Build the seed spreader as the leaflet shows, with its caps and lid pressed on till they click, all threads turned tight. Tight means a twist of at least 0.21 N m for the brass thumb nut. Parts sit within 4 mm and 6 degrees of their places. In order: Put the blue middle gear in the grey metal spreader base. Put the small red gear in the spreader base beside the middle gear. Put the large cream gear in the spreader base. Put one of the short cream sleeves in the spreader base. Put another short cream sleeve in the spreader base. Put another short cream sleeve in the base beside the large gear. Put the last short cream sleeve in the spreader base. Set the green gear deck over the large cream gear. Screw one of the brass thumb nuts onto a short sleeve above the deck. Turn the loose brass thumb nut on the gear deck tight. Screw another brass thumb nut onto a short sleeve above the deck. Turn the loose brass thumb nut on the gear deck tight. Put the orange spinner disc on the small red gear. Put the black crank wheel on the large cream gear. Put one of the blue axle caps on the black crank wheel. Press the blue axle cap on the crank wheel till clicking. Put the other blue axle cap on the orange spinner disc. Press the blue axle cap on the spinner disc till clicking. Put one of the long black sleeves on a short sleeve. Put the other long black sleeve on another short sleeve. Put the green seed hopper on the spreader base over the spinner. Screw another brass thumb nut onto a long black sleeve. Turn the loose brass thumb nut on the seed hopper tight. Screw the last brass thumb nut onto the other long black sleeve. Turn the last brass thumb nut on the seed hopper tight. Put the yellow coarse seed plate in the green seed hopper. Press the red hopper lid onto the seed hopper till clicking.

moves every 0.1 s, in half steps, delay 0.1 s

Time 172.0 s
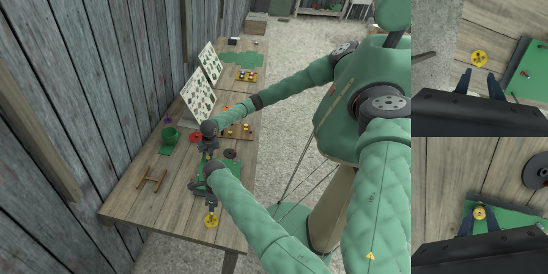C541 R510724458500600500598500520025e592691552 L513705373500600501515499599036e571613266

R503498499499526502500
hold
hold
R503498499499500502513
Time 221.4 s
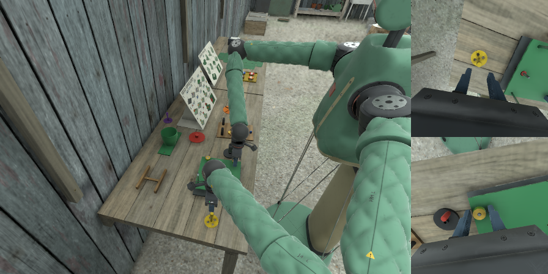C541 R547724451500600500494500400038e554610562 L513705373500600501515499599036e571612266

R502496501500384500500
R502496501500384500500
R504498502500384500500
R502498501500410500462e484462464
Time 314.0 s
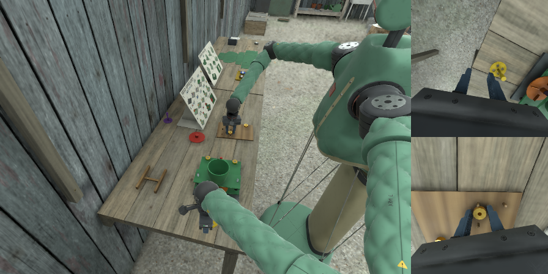C541 R548734525500600500401500489026e619629617 L507709353500600501506499600036e581610260

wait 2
R502496501
R502482501
R501466498499498502500
R494452484500488500500
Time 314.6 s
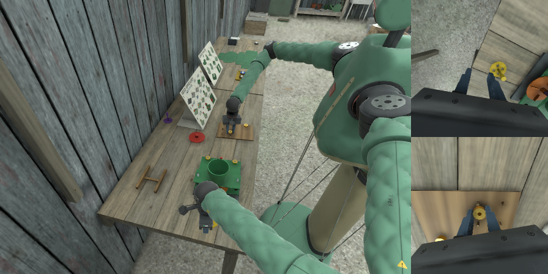C541 R548731525500600500401500489026e619629618 L507709353500600501506499600036e581610260

R486446464500478500500e460478487
R472448438500464500500e429482468
R464456418500452500500e411488455
R458464407500444500500e401494444
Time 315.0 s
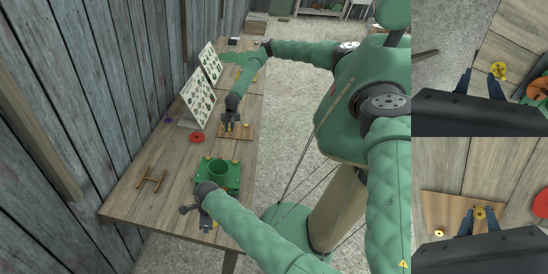C541 R543721515500600500405500469026e612624615 L507709353500600501506499600036e581609260

R455464403500442500500e399490438
R457462404500442500500
R461462406499444502500
R459462405499444502500
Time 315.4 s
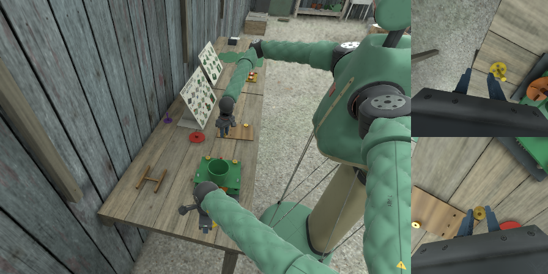C541 R533714495500600500426501433026e592622603 L507710353500600501506499600036e581609260

R457462404499442502500
R457462404500442500500e412478416
R458464407500444500500e419478415
R455462403499444502500e424482413
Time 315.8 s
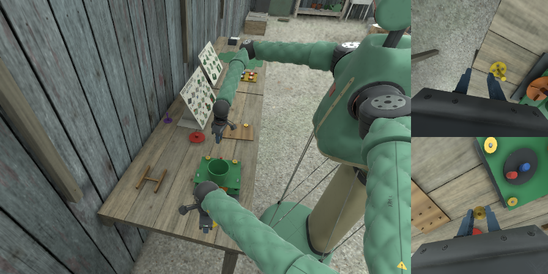C541 R524707474500600500460500408026e574618588 L507709353500600501506499600036e581609260

R459464405497444501500e431486412
R459462405500442500500e433482408
R458462407500444500500e438484406
R459462405499444502500e444488404
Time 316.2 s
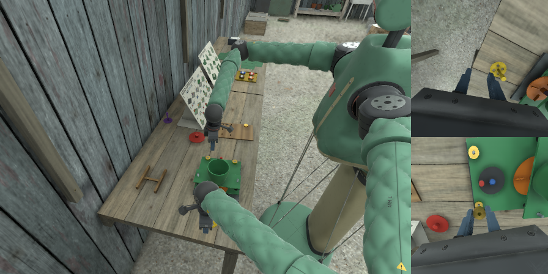C541 R514700453500600500502500400026e559613570 L507709353500600501506499600036e581609260

R457462404499442502500e447486402
R458466407499444502500e452486402
R460472408500444500500 Le485500508
R463480416500448500500
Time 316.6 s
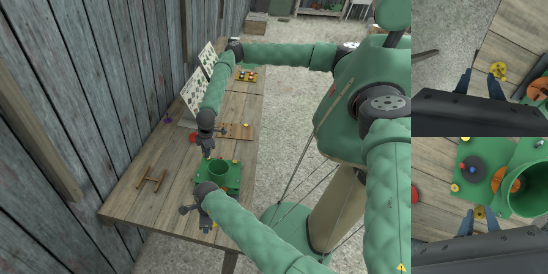C541 R505693433500600500543500410026e549609551 L507710353500600501506499600036e581610260

R467488426499454502500
R478510445497466501500
R487524467497480501500
R494526488499492502500
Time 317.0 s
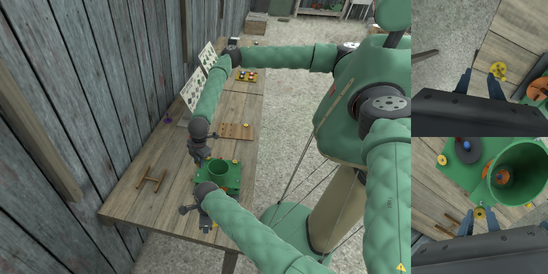C541 R498693418500600500567500426026e543609535 L507709353500600501506499600036e580609260

R501518498
R504508502
R504502502500500500500
hold
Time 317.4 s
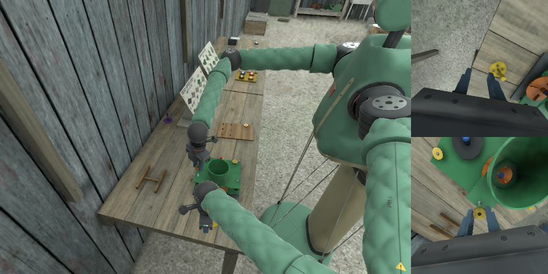C541 R497697417499600500569500428026e542612533 L507709353500600501506499600036e580609260

hold
R504508502
R504520502
R504526502
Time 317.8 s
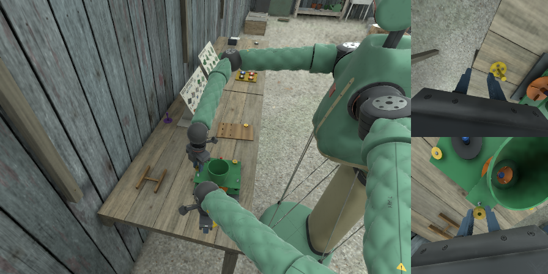C541 R498699417500600500569500428026e542612532 L507709353500600501506499600036e580609260

R503522504
R503518504
R502514501
R502510501e497508483
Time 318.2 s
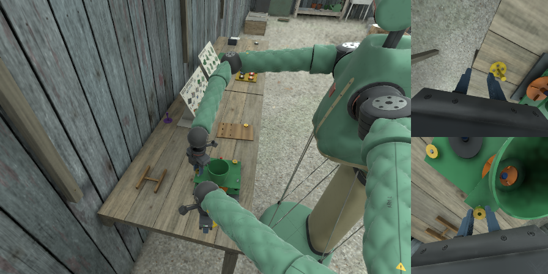C541 R498704417500600500569500428026e543616532 L507709353500600501506499600036e580609260

R504508502
R504508502
R504510502
R502508501
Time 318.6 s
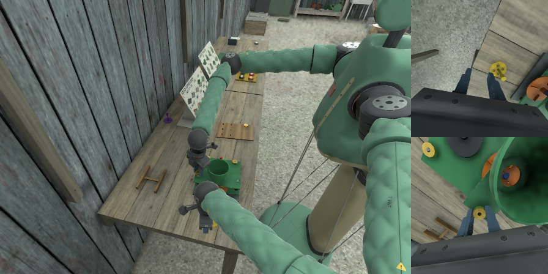C541 R498707417500600500569500428026e543616531 L507709353500600501506499600036e580608260

R502506501
hold
hold
R504500502500544500500
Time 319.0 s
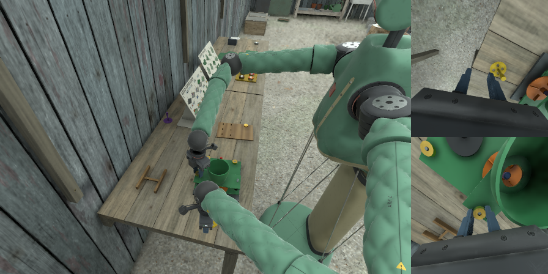C541 R498708417500600500569500428026e543617531 L507709353500600501506499600036e580608260

R504500502500590500500
R502500501500610500500e503528490
R503500499500610500500
R503500499500610500500e503526490
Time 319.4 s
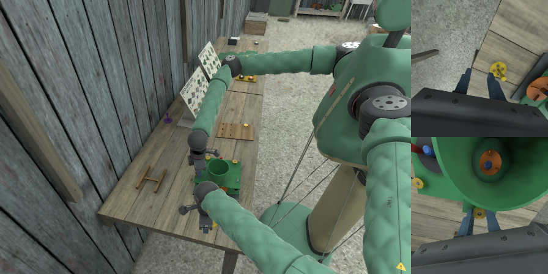C541 R498708417500600500515500401026e543620531 L507709353500600501506499600036e580608260

R504500500500610500500
R504500500500612500500e504530491
R503500499499614502500
R503500499499612502500e503528488
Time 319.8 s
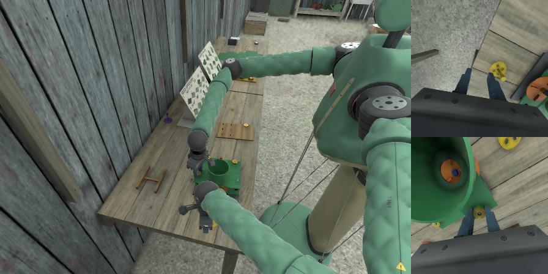C541 R497708417500600500438500421025e544624532 L507709353500600501506499600036e580609260

R503500499500614500500
R503500499498616499500
R503500499499618502500e507534490
R503500499499618502500
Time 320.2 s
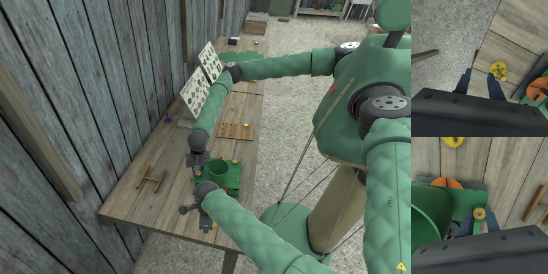C541 R497708417500600500400500492025e546630532 L507709353500600501506499600036e580609260

R503500499499618502500e508536488
R502500501499618502500
R502500501499616502500e508538488
R502500501499616502500
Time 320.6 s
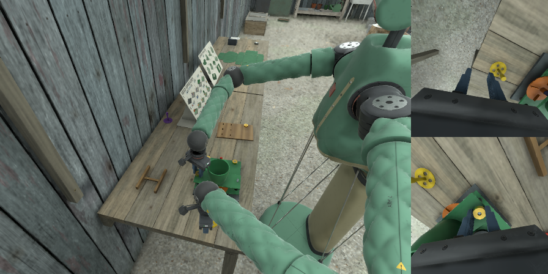C541 R497708417500600501429500570025e548636532 L507709353500600501506499600036e580608260

R502500501499618502500e511540487
R502500501499616502500
R502500501499614502500e511540485
R502500501499618502500
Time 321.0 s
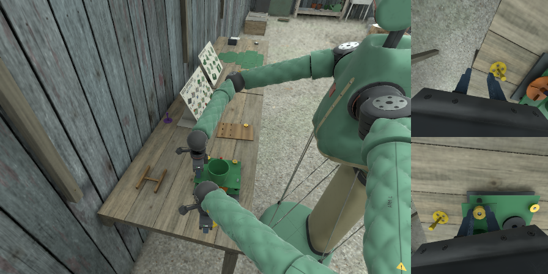C541 R497708417500600500505500600025e550643532 L507709353500600501506499600036e580609260

R502500501499620502500
R501500503500616500500e516544481
R502500501500616500500
R504500502500618500500
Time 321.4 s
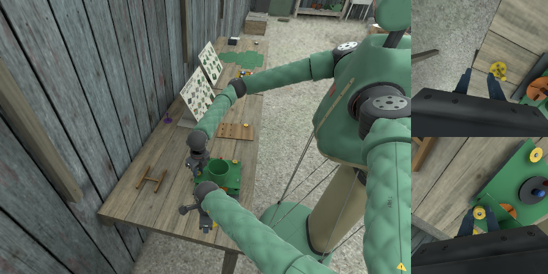C541 R497708417500600500578500562025e554652531 L507709353500600501506499600036e580609260

R504500502500618500500e518550476
R504500502500588500500
R504500502500542500500
hold
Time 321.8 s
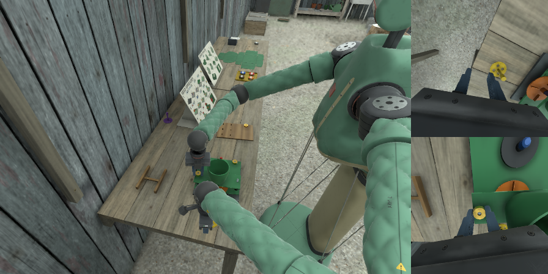C541 R497708417500600500600500497025e558661529 L507709353500600501506499600036e580609260

hold
R504500502500500500513
hold
hold
hold
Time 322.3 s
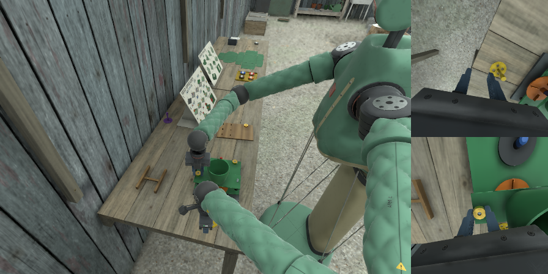C541 R497708417500600500600500495031e558662529 L507709353500600501506499600036e580609260

R502496501500490500500
R502494501500448500500
R502494501500408500500e476456500
R502494501500388500500
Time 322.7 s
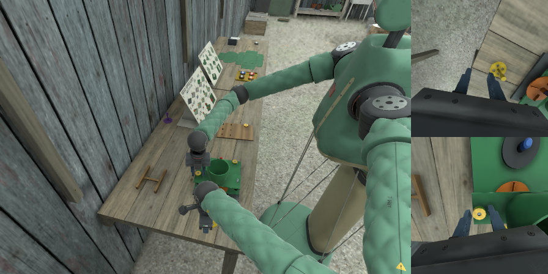C541 R498708417500600500599500511038e557661529 L507709353500600501506499600036e580609260

R502494501500386500500
R502496501500386500500e479458497
R502496501500384500500
R504496502500386500500e482460496
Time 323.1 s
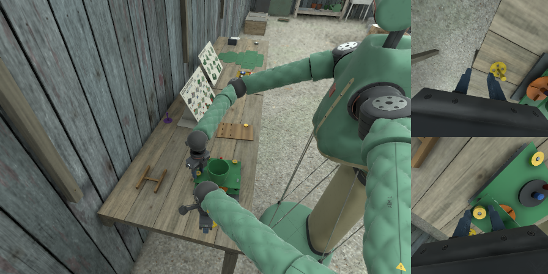C541 R497708417500600500559500581038e553650531 L507709353500600501506499600036e580609260

R504496502498386499500
R502496501500386500500e486464493
R502496501500386500500
R504496502500386500500e485468489
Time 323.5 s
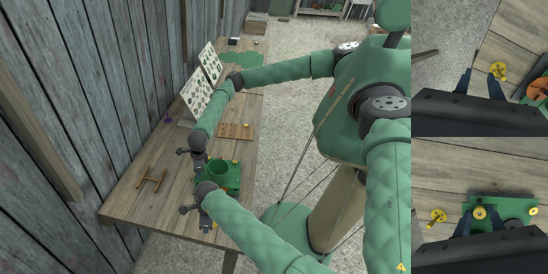C541 R497708417500600500478500598038e550642532 L507709353500600501506499600036e580609260

R504498502500384500500
R502496501500386500500
R502496501500384500500e487470485
R502496501500386500500
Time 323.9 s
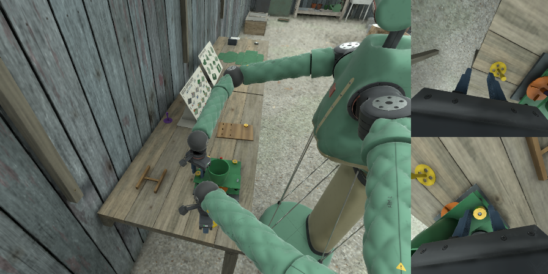C541 R497708417500600500413500549038e547635533 L507709353500600501506499600036e580609260

R504496502500384500500
R504496502500386500500e490480484
R504496502500386500500
R502496501500386500500e490476484
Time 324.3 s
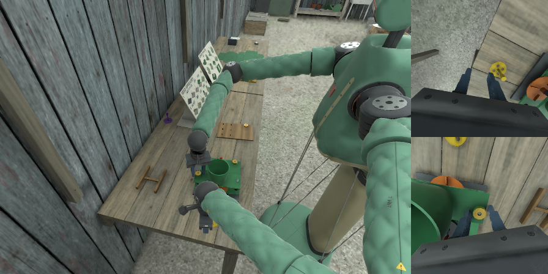C541 R498708417500600500406500467038e545628532 L507709353500600501506499600036e580609260

R504498502500384500500
R502496501500384500500
R502496501500388500500
R504498502500386500500e493484483
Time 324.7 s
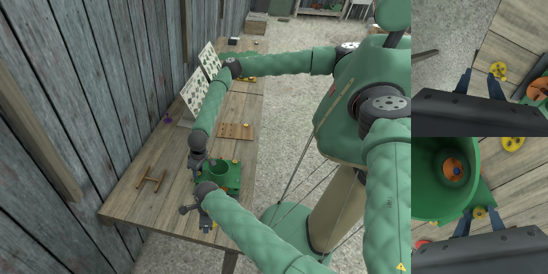C541 R497708417500600500461500408038e544623532 L507709353500600501506499600036e580609260

R503496504500388500500
R501496503500390500500
R502498501500396500462e494490484
R504496502500430500500
